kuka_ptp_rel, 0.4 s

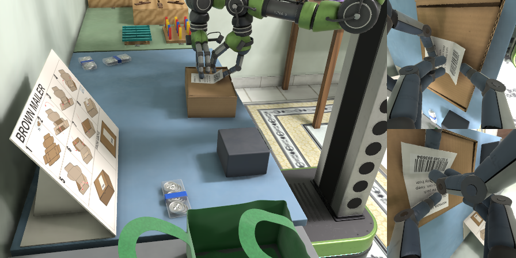R joints -15 12 76 4 -87 -77, 521 2 908, -2 69 -72, -2 72 69, 37, tips 0 -26 145, 12 28 146, -12 27 146. L joints -35 2 91 5 -101 31, 461 -9 907, 50 -4 -86, -86 7 -50, 23, tips 0 22 146, 12 -18 146, -12 -18 147. Torso joints 784. Base. Camera 722 1138 1416, -13 -83 -54, -99 14 2

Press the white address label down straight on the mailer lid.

R: PTP_REL {A1 0.09, A2 0.09, A3 -0.17, A4 0.01, A5 0.05, A6 -0.09}
R: GRIP(57.0)
R: SET_thumb({thumb_x 0.0, thumb_y -2.3, thumb_z 0.0})
L: PTP_REL {A1 -0.48, A2 -0.86, A3 1.18, A4 0.62, A5 -0.88, A6 0.63}
L: GRIP(21.4)
L: SET_thumb({thumb_x 0.0, thumb_y -1.9, thumb_z 0.2})
